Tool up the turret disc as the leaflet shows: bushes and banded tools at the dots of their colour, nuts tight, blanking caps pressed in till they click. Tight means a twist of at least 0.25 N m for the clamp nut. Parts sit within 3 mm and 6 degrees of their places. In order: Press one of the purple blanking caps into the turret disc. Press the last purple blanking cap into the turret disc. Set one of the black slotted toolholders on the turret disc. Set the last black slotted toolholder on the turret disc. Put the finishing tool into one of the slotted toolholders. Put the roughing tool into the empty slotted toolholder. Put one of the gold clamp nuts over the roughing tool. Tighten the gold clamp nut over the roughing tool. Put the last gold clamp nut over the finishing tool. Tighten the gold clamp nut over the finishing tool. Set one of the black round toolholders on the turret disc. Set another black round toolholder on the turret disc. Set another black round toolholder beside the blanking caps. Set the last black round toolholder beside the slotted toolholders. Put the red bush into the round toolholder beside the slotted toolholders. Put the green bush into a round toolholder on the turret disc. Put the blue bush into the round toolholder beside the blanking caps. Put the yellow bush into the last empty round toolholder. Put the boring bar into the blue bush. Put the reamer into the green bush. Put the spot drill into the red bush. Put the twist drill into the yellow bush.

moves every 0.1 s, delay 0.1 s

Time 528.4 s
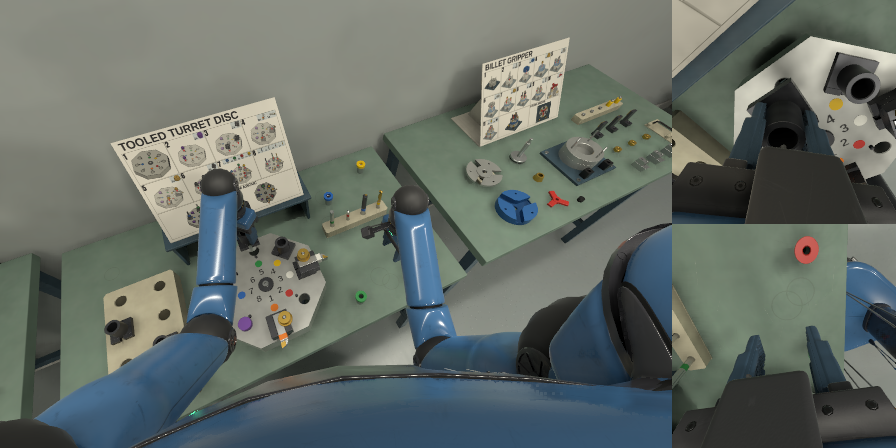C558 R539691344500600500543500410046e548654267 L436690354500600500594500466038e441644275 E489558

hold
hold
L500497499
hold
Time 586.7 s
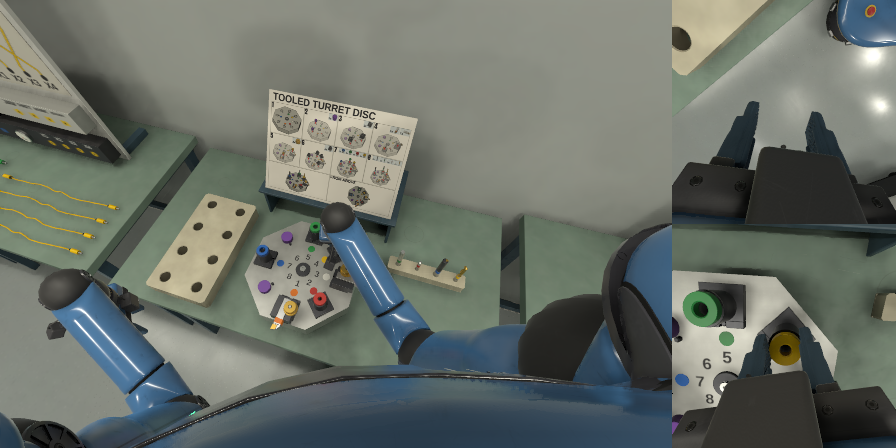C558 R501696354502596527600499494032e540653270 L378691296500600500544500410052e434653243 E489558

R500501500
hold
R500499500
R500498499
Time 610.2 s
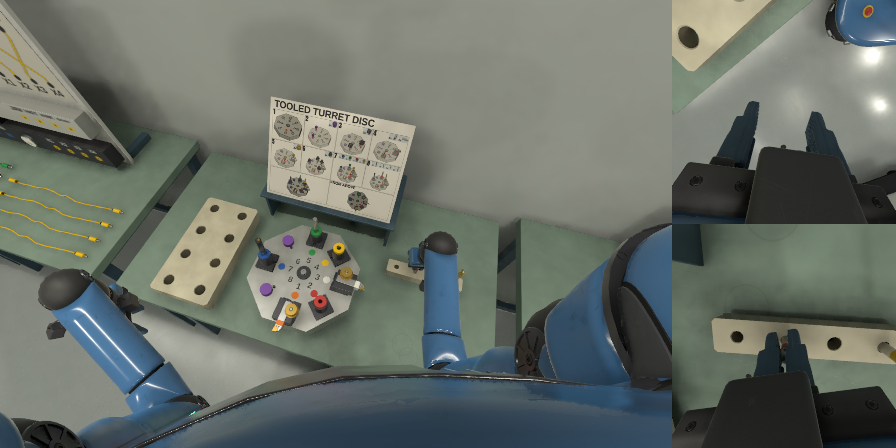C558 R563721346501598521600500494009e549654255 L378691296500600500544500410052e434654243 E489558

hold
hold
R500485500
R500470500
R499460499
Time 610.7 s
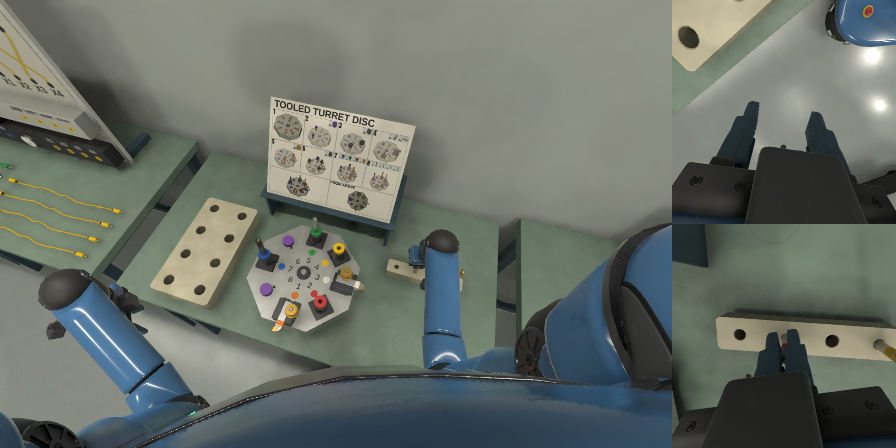C558 R563719346501598521600500494009e549654255 L378691296500600500544500410052e434653243 E489558

R496454498
R485450494
R473450489
R460460483
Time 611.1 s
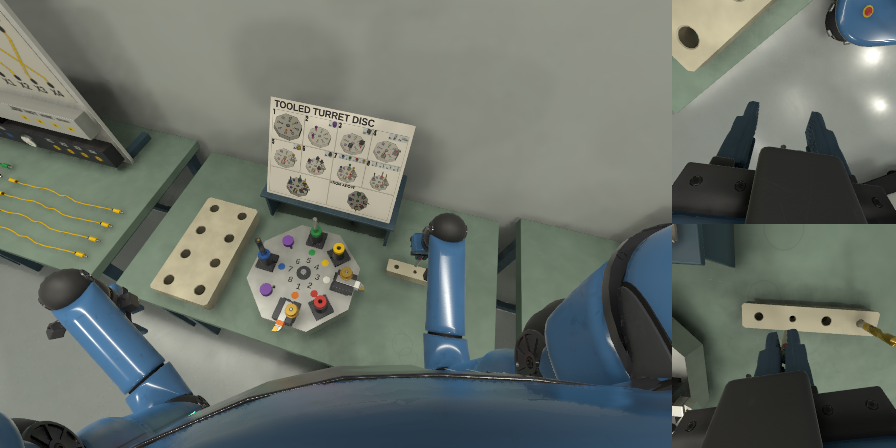C558 R559696344502598522600500494009e549654254 L378691296500600500544500410052e434654243 E489558

R450472478499499500500
R444482475
R442488474
R442490474
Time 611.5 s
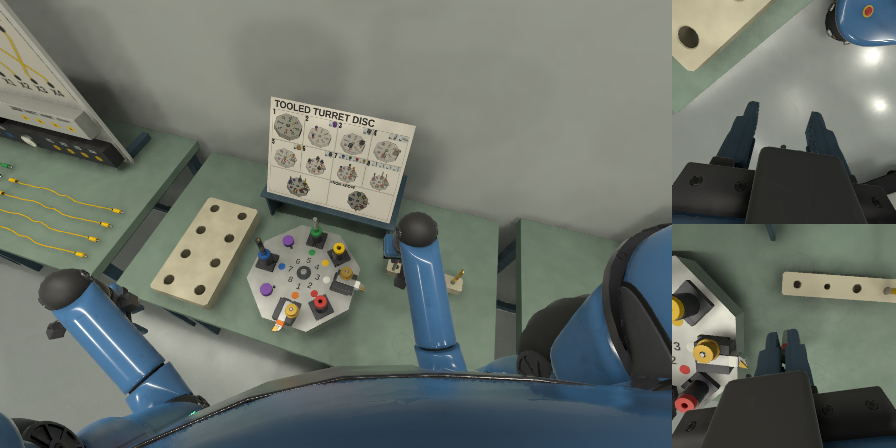C558 R540685336502598521600499494009e550654249 L378691296500600500544500410052e434654243 E489558

R442490475
R441491475
R441491474
R442494475501500502500
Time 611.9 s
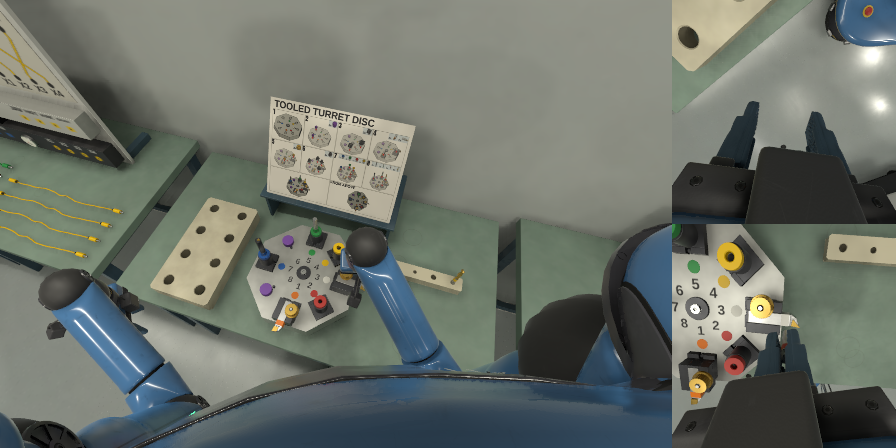C558 R511680323502598521600499494009e552654250 L378691296500600500544500410052e434654243 E489558

R445499476501500503500
R459506481500500501500
R474512488498500499500
R488509494
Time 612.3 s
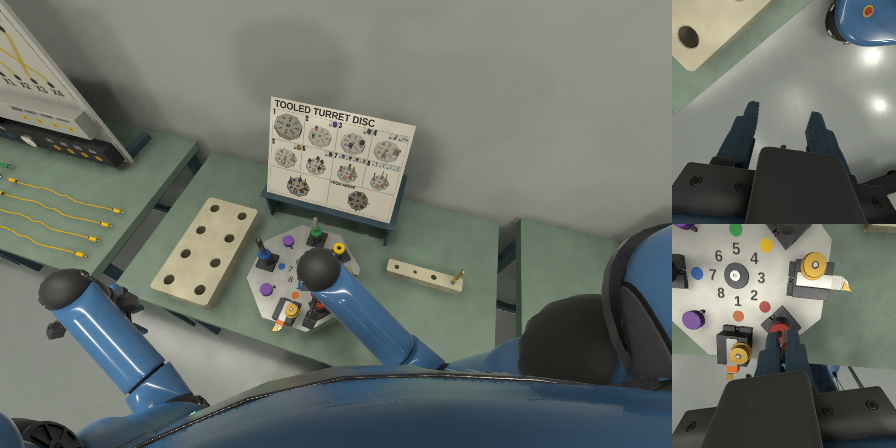C558 R491681314502597522600500494009e549654255 L378691296500600500544500410052e434654243 E489558

hold
R500500500
hold
R500501500
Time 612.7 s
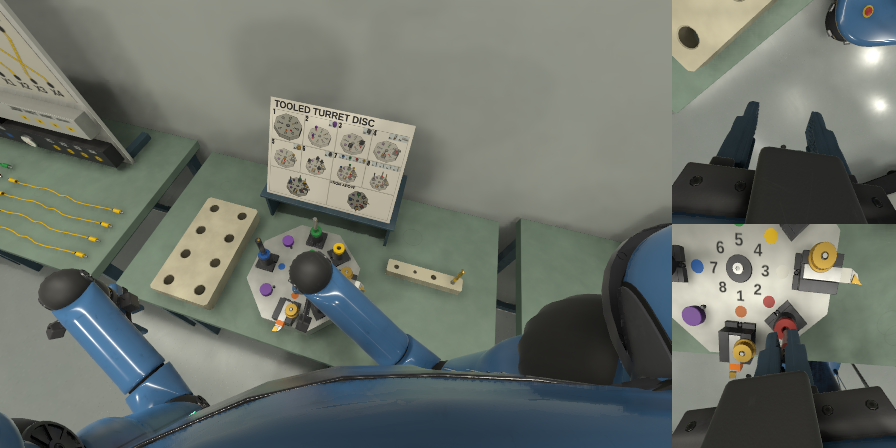C558 R489682313502598521600499494009e547654256 L378691296500600500544500410052e434654243 E489558

R499506500
R499512500499500500500
R500512500
R500511500
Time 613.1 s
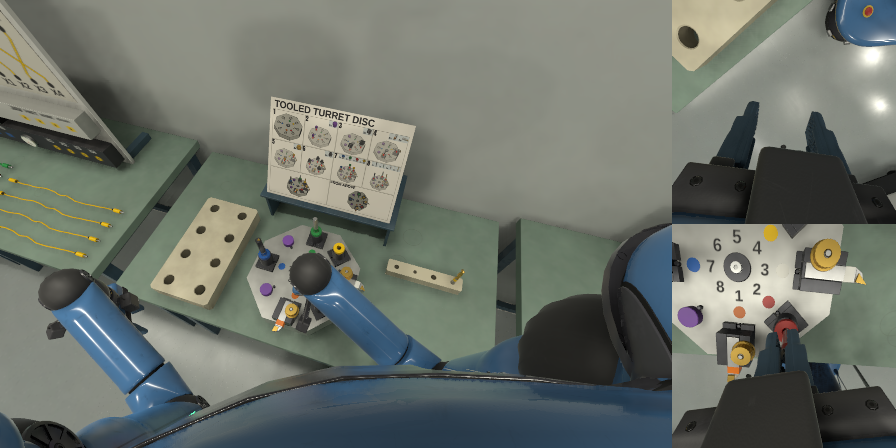C558 R489685314502598521600499494009e548654256 L378691296500600500544500410052e434654243 E489558

R500514500
R500517500
R500518500
R501518499
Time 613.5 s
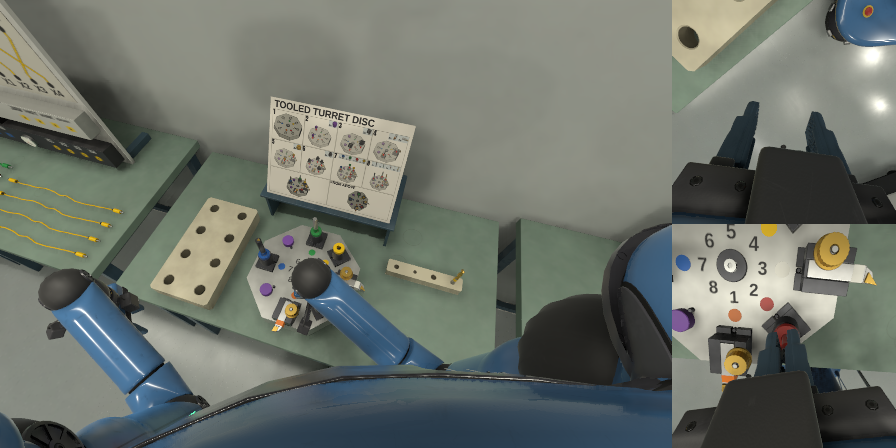C558 R488693314502598520600499494009e549654255 L378691296500600500544500410052e434654243 E489558

R501515499
R500511500
R500505500
hold
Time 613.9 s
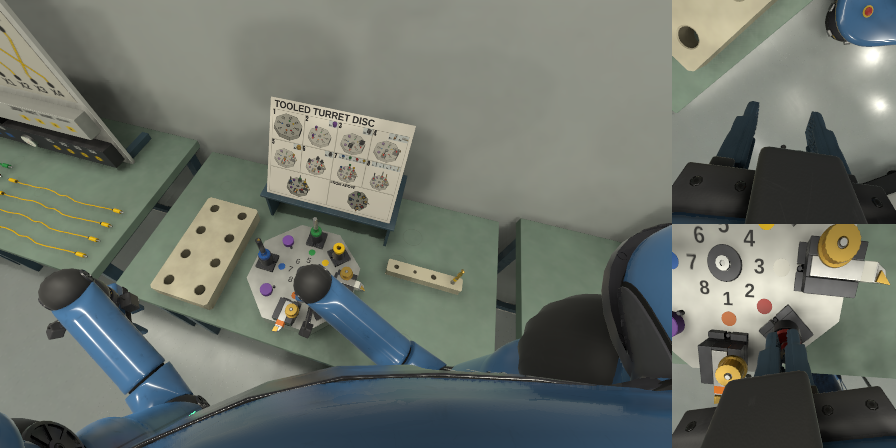C558 R489698314502598520600499494009e550654254 L378691296500600500544500410052e434654243 E489558

hold
R500502500500500500515
R500501500
hold
R500500500
hold
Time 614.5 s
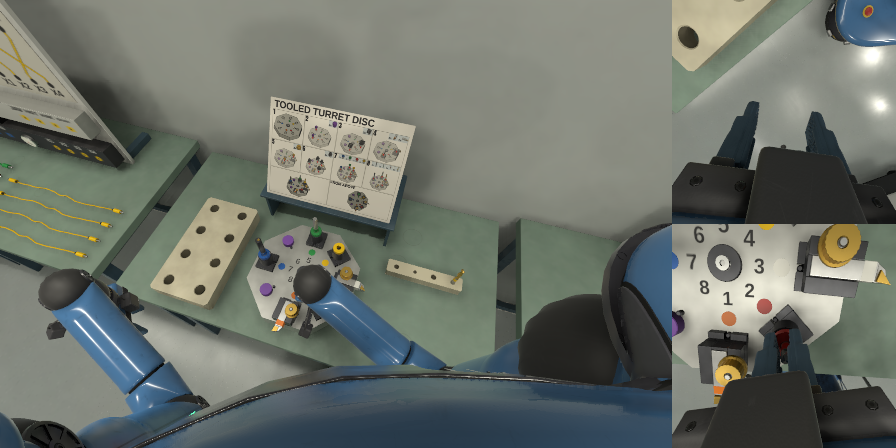C558 R489699314502598521600500494020e550654254 L378691296500600500544500410052e434654243 E489558

R500496500
R501485500
R503474500
R513471503
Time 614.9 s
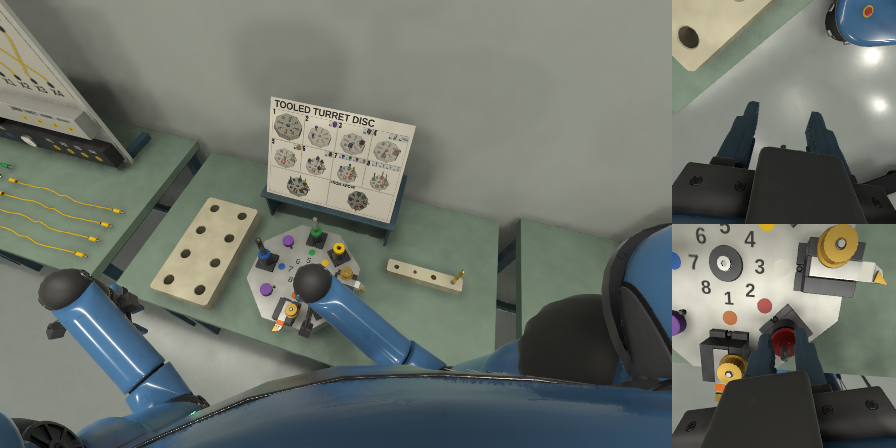C558 R489696313502598521600500494024e550654254 L378691296500600500544500410052e434653243 E489558

R527474507500500500503
R543486510
R555499512
R559506512
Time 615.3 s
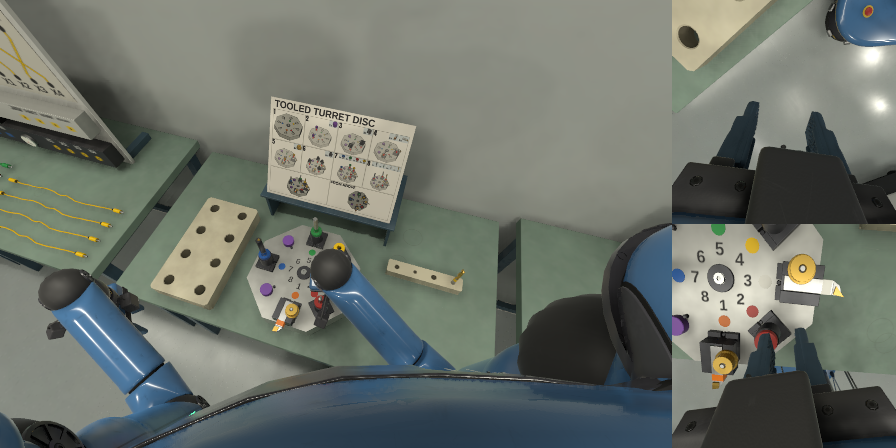C558 R500685316501598521600500494027e554654251 L378691296500600500544500410052e434654243 E489558

R559508512
R559509513
R559509513
R558509513500500499503
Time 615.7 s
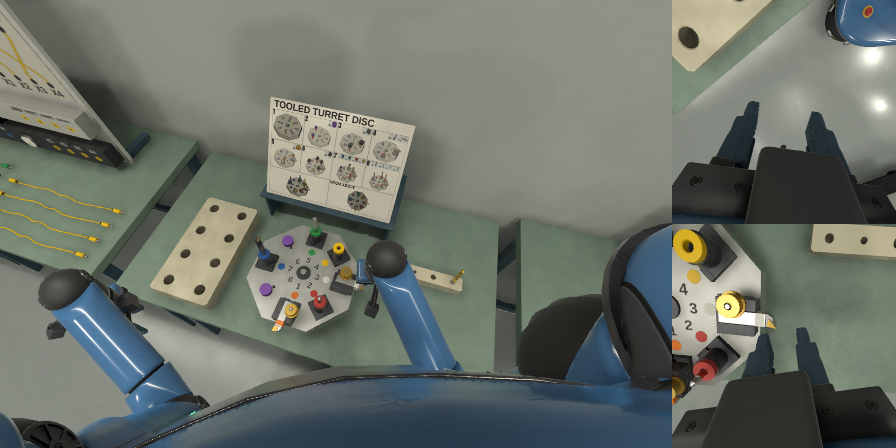C558 R526688322500598520600501494027e556653239 L378691296500600500544500410052e434654243 E489558

R558510514
R560510514
R560509514501500499504
R559509513
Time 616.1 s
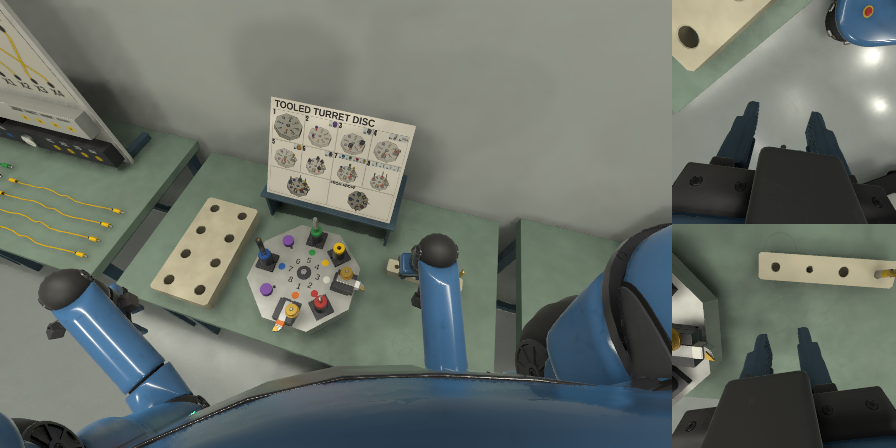C558 R549692327500598520600501494030e549653238 L378691296500600500544500410052e434654243 E489558

R559509513
R558509513
R554509512
R543507510
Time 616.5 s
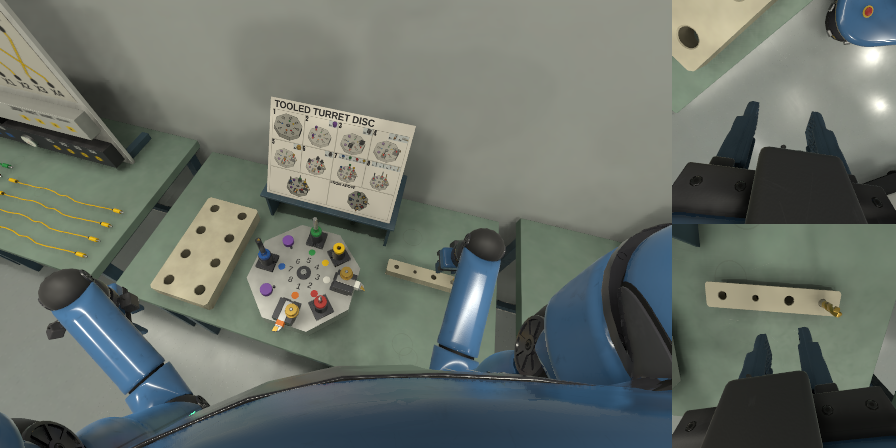C558 R578696333500598521600501495031e547654249 L378691296500600500544500410052e434654243 E489558

R530504507
R516502503
hold
hold
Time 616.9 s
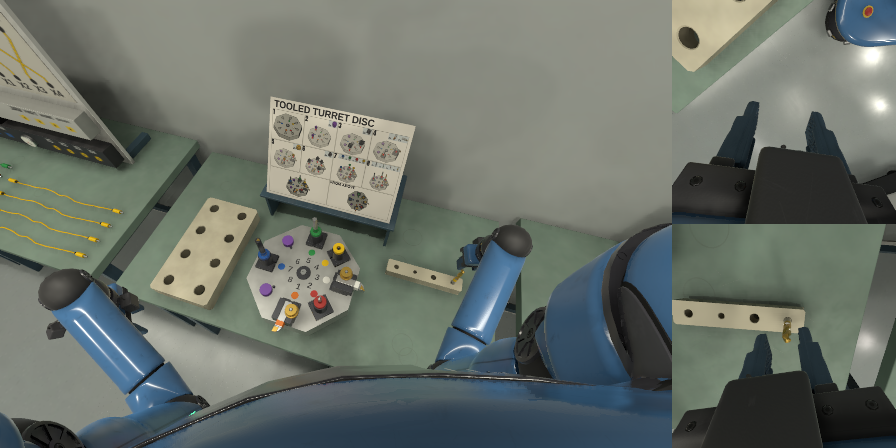C558 R592699336500598521600501495031e550654257 L378691296500600500544500410052e434653243 E489558

hold
R500511502
R501522503
R501527502
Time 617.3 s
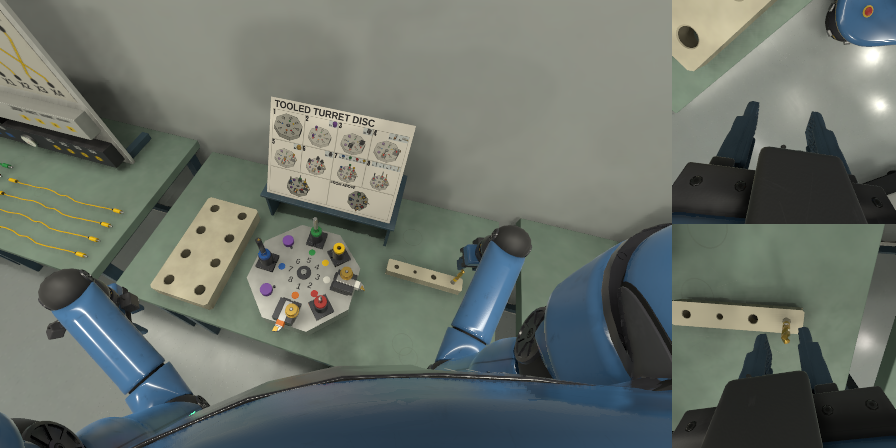C558 R592701337501598521600500494031e551654257 L378691296500600500544500410052e434654243 E489558

R500530500
R499531499
R499529500
R500523500
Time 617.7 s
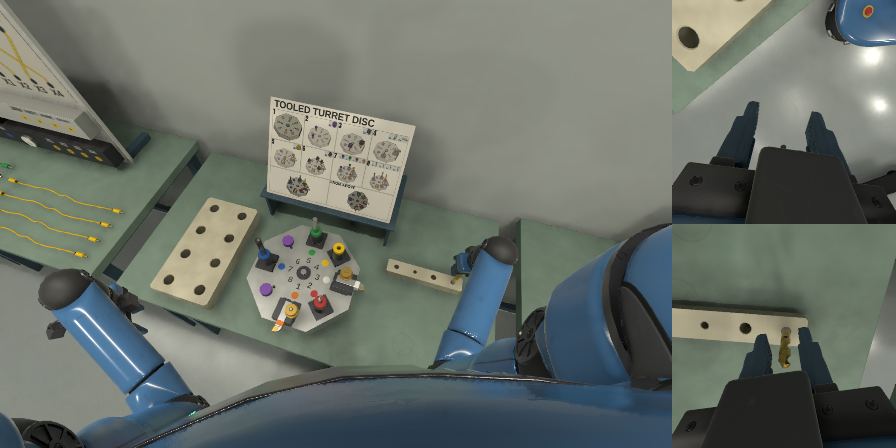C558 R592714337501598521600500494031e550654256 L378691296500600500544500410052e434654243 E489558

R500516500
R500508500
hold
hold
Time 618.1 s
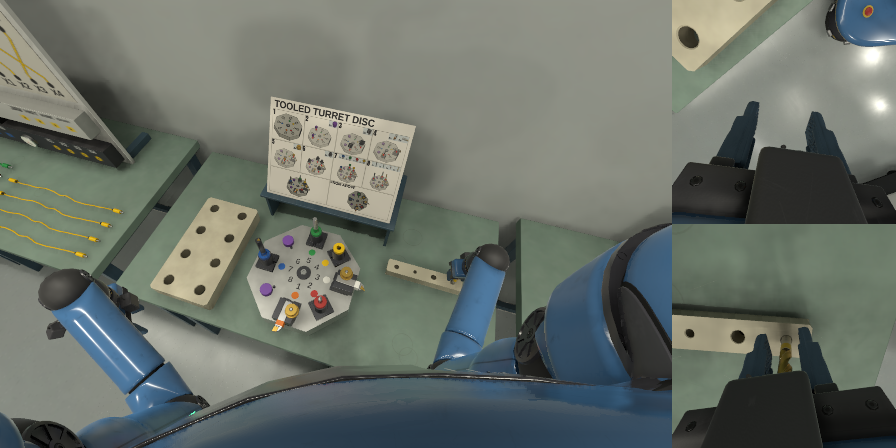C558 R592722337501598521600500494031e550654257 L378691296500600500544500410052e434654243 E489558

R500500499500500500469
hold
hold
hold
hold
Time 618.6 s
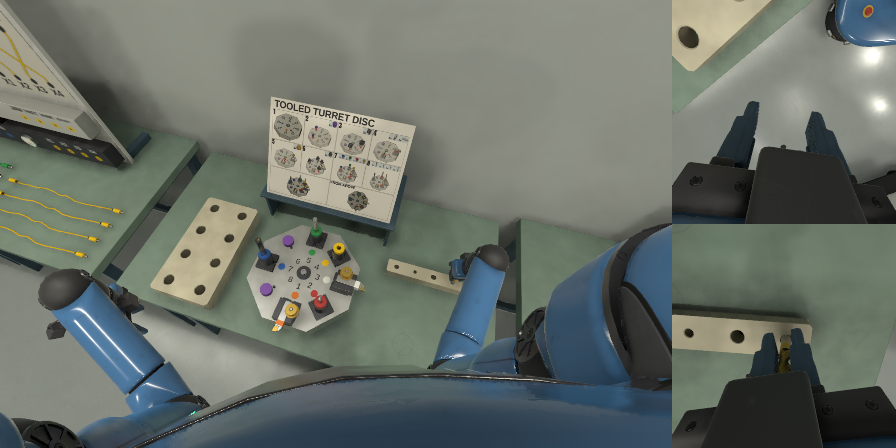C558 R592722337501598521600500494011e550654257 L378691296500600500544500410052e434654243 E489558

hold
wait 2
R501486500
R500471500
R499461500
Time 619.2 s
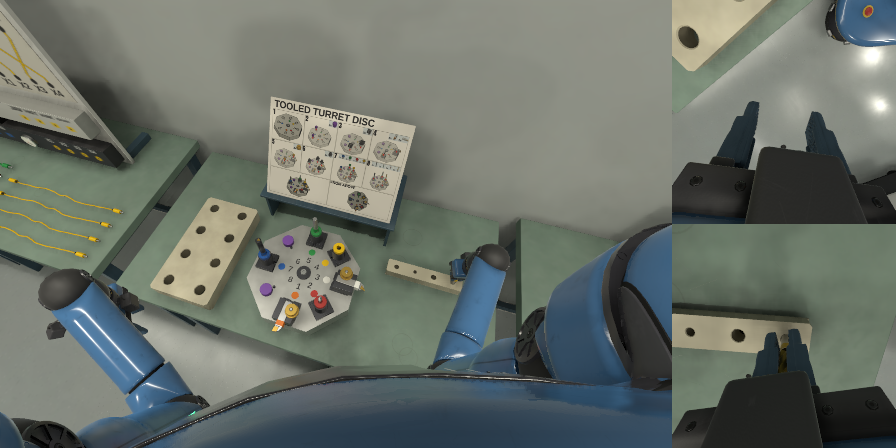C558 R592721337501598521600500494011e550654256 L378691296500600500544500410052e434653243 E489558

R497455501
R486451503
R473451505
R459460507
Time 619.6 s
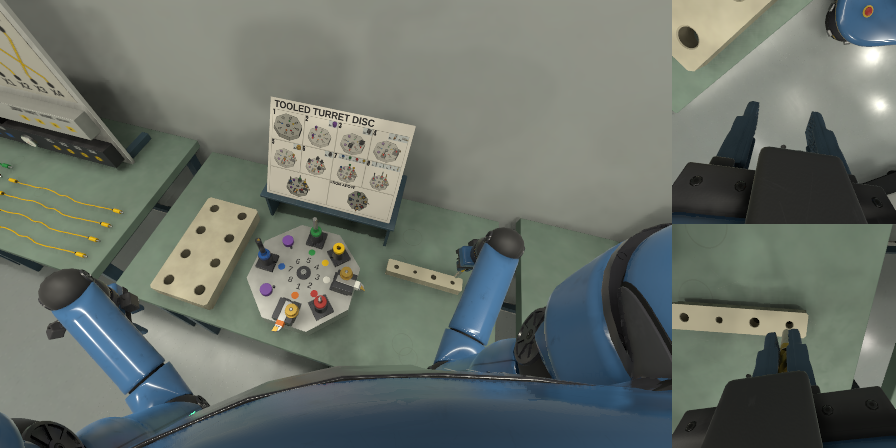C558 R589700338501598521600500494011e550654256 L378691296500600500544500410052e434654243 E489558

R449471510
R442481511
R439488511
R439492511
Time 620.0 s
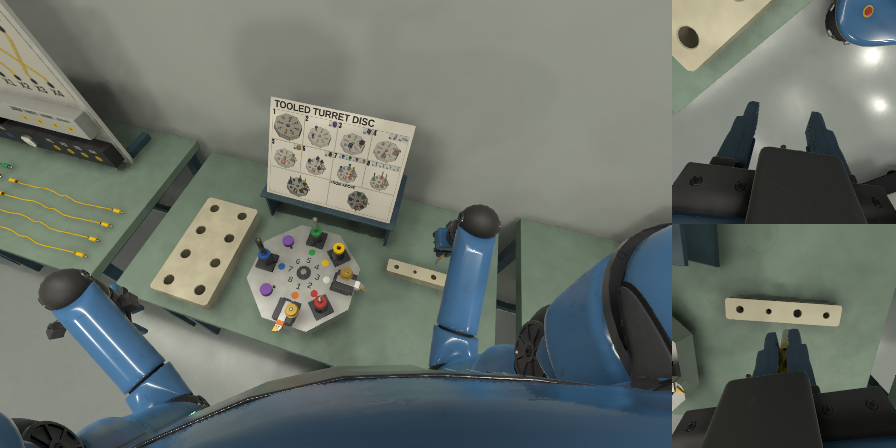C558 R568686342502598521600499494011e549654256 L378691296500600500544500410052e434654243 E489558

R439492511
R439491511
R438491511
R438492512
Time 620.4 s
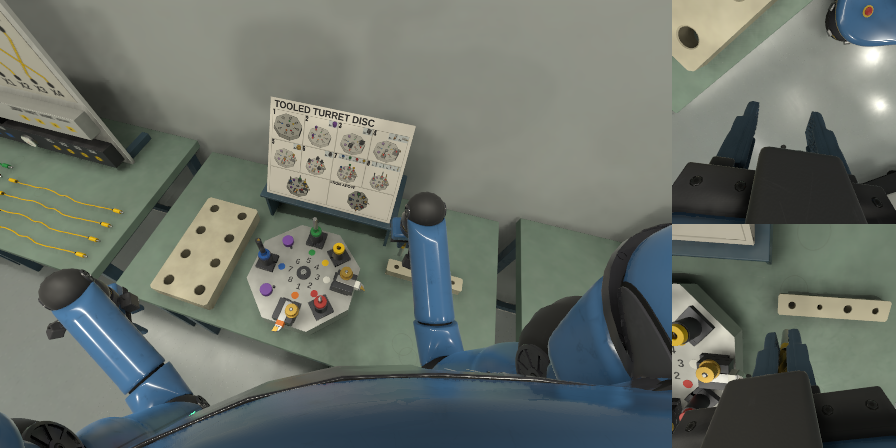C558 R545683346502598521600499494011e549654260 L378691296500600500544500410052e434654243 E489558

R438493511
R439495511
R443499510
R458507507
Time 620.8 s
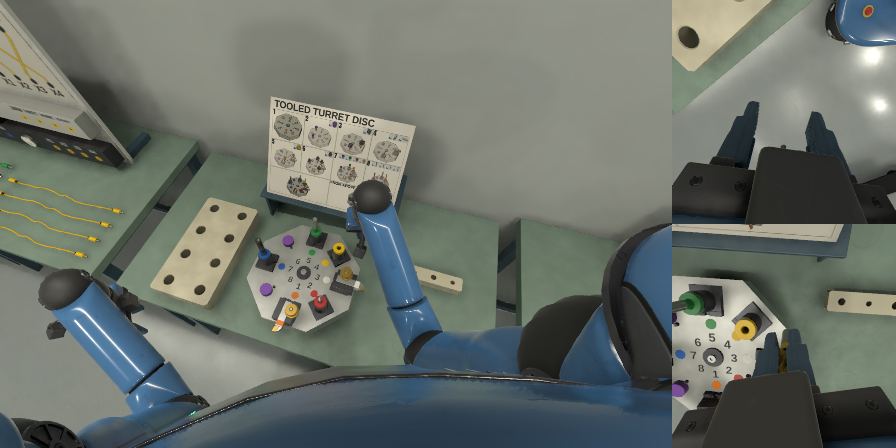C558 R515679352502598521600499494011e542653271 L378691296500600500544500410052e434654243 E489558

R474512504
R488509502
hold
hold
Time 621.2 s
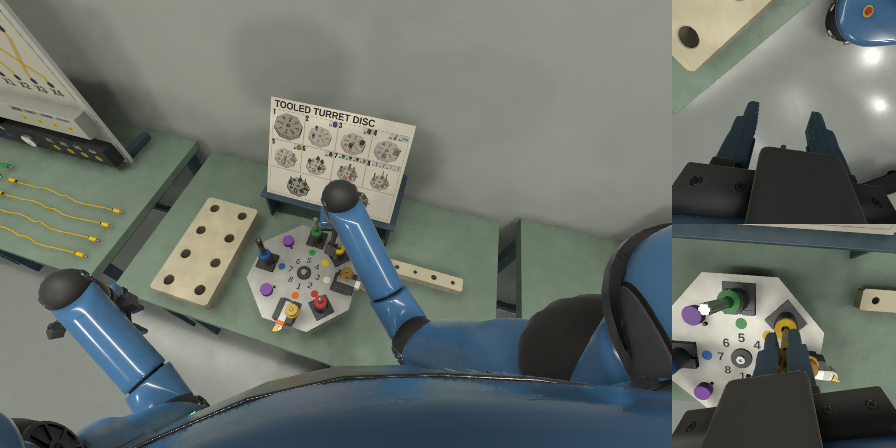C558 R502683354501598521600500494011e538651275 L378691296500600500544500410052e434653243 E489558

hold
R499506499
R499512499
R500512499
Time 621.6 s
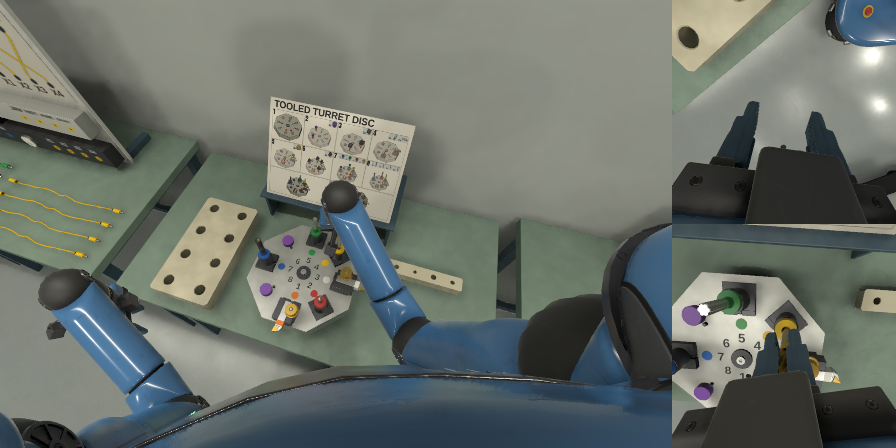C558 R502684354501598521600500494011e538651275 L378691296500600500544500410052e434653243 E489558

R501511500
R501514500
R500517500
R500518500
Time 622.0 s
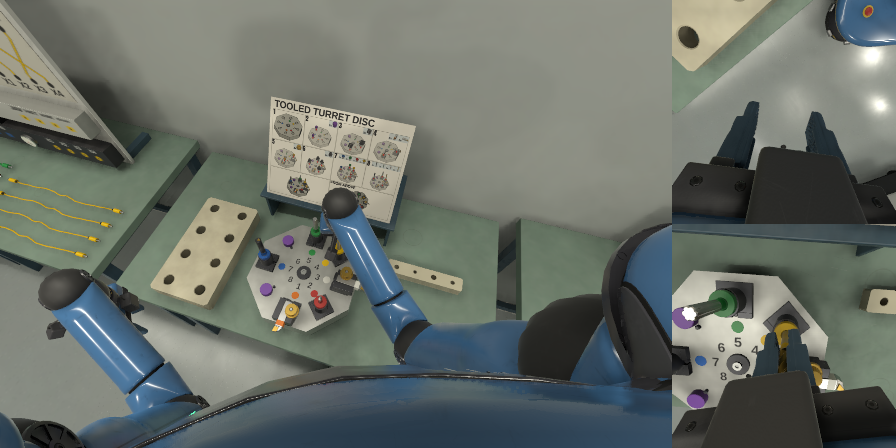C558 R502690354501598521600500494011e539652274 L378691296500600500544500410052e434654243 E489558

R500517499
R500514499
R500510500
R500505500
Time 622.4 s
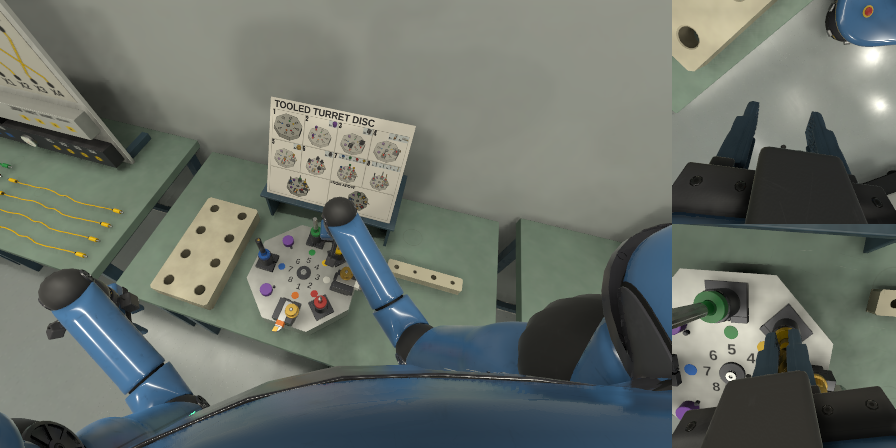C558 R502698354501598521600500494011e539652272 L378691296500600500544500410052e434654243 E489558

hold
hold
hold
R500502500500500500515
R500501500
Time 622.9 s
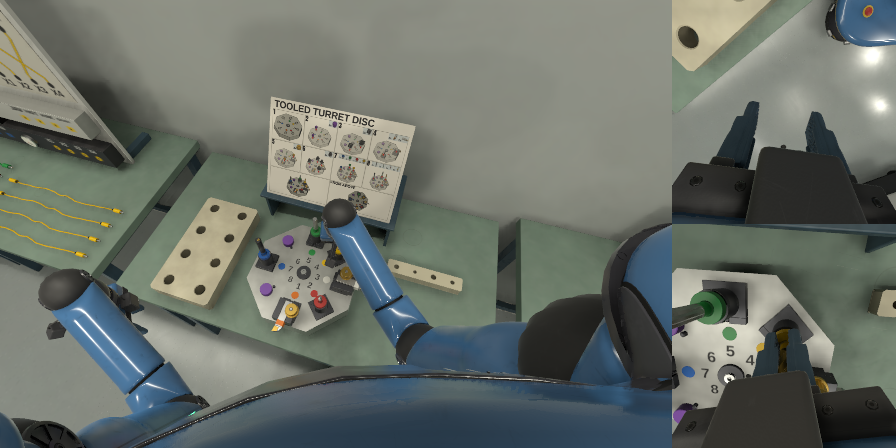C558 R501699354501598521600500494011e539652273 L378691296500600500544500410052e434654243 E489558

hold
R501500500
hold
R500496500
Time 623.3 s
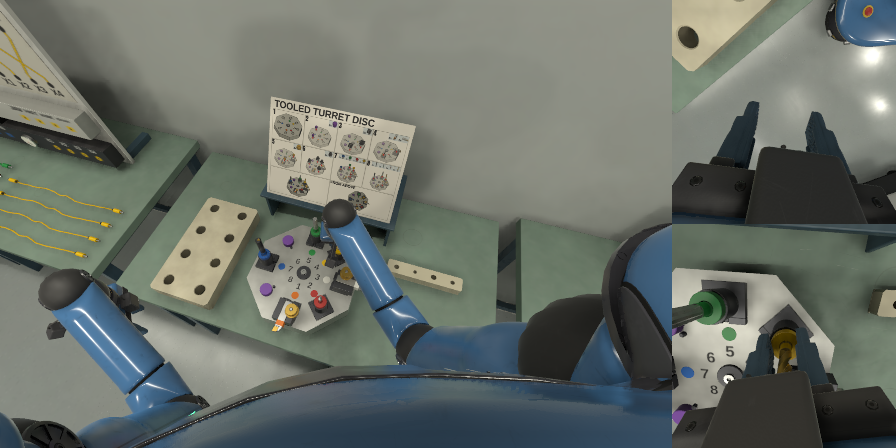C558 R502699354501598521600500494026e540652272 L378691296500600500544500410052e434653243 E489558

R500486499
R500475499
R500467500
R500463500
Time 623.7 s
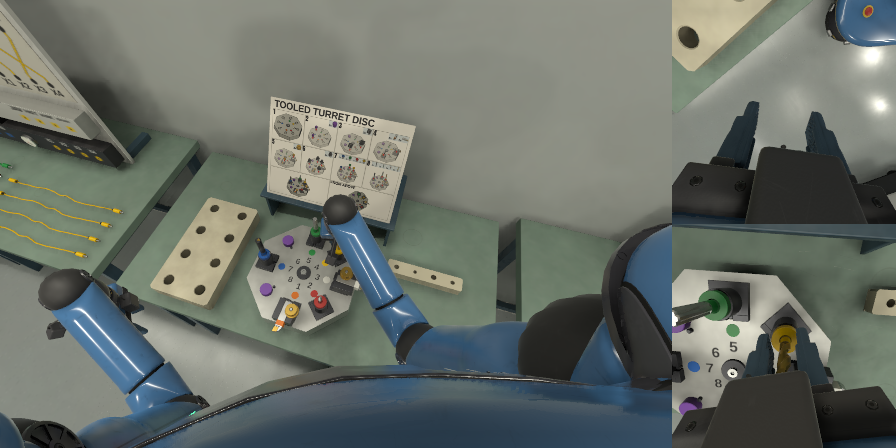C558 R502693354501598521600500494026e539652273 L378691296500600500544500410052e434654243 E489558

R501461500
R506463500499500500500
R525476497499500501500
R543492494
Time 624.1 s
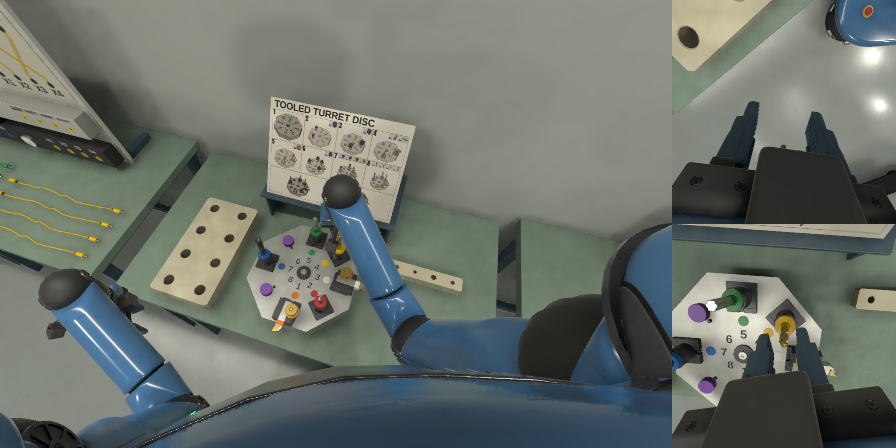C558 R503676354501598521600500494026e537651277 L378691296500600500544500410052e434654243 E489558

R551510491496500500500
R552522490492500499500
R551528491492500499500
R550529492493501499500
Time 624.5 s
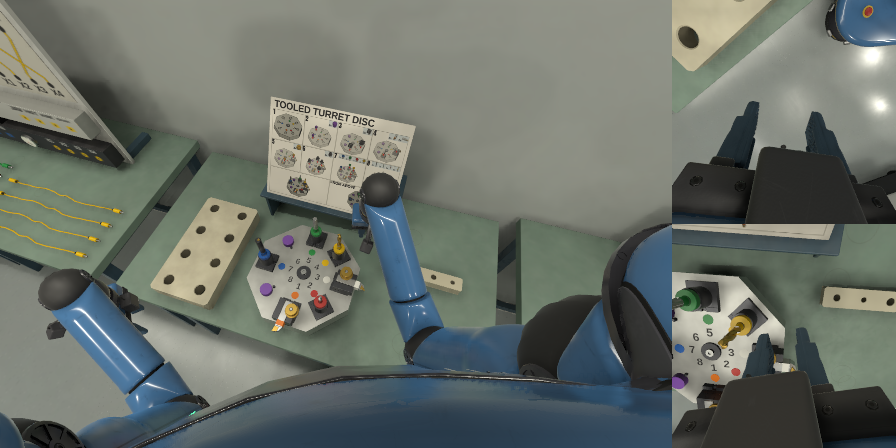C558 R523679350500599515600501495026e544653272 L378691296500600500544500410052e434654243 E489558

R548528493495500499500
R548528492495500500500
R548527492495500500500
R545525492496500499500
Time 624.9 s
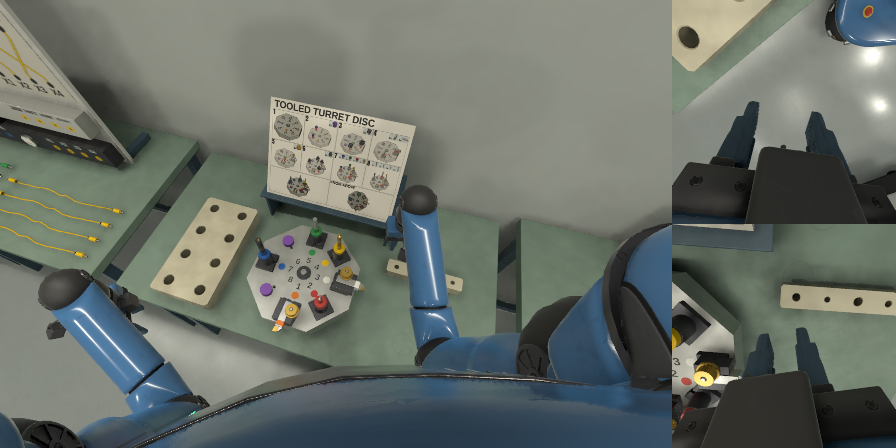C558 R546691347500600505600501494026e549654266 L378691296500600500544500410052e434653243 E489558

R535520494497500499500
R524514496
R512507499499500499500
hold
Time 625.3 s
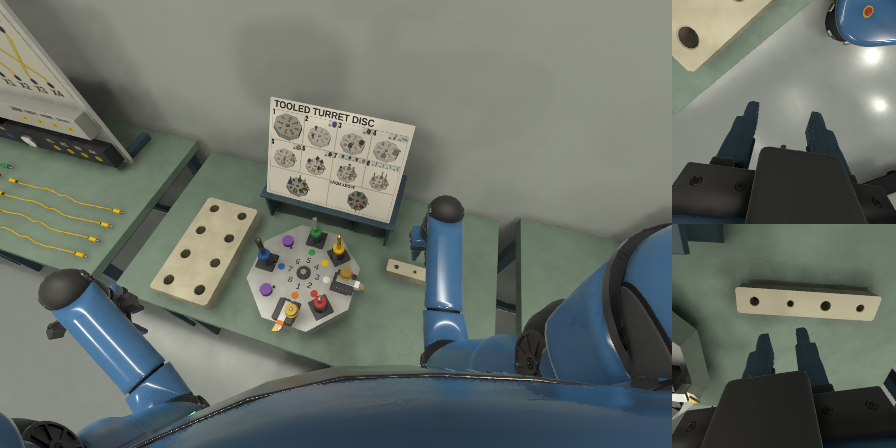C558 R561700344500600500600500495026e550654265 L378691296500600500544500410052e434653243 E489558

R500499500
hold
hold
hold
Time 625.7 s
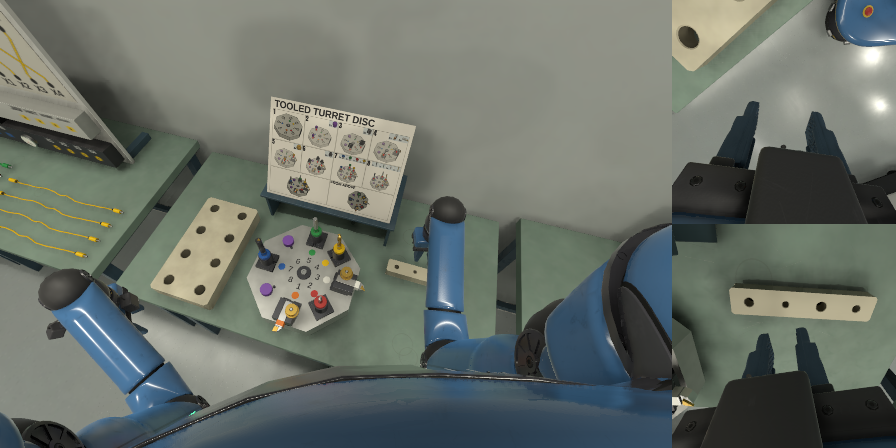C558 R562701344500600500600500495026e551654265 L378691296500600500544500410052e434654243 E489558

hold
hold
hold
hold
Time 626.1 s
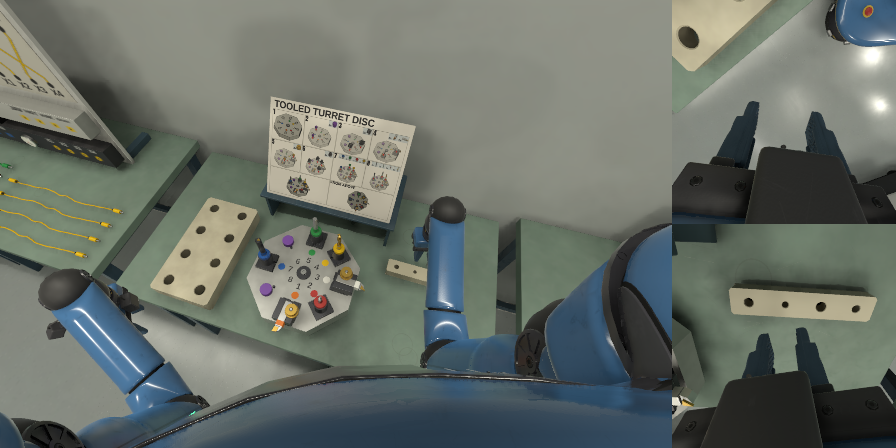C558 R562701344500600500600500495026e551654265 L378691296500600500544500410052e434654243 E489558

hold
hold
hold
hold
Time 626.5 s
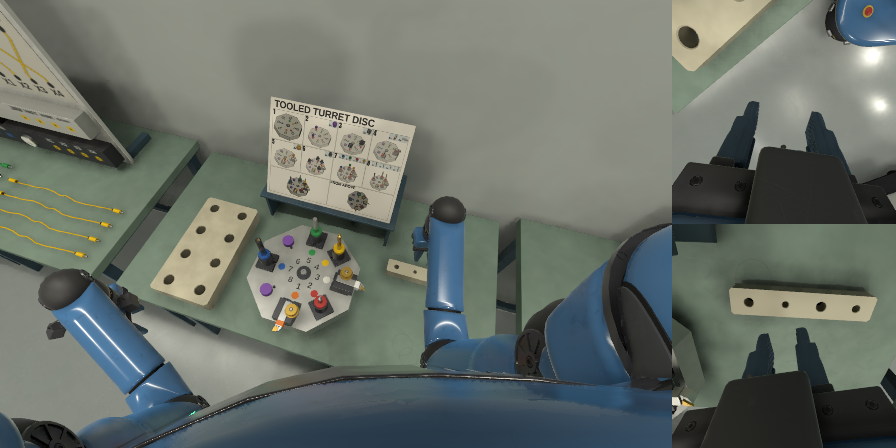C558 R562701344500600500600500495026e551654265 L378691296500600500544500410052e434654243 E489558

done
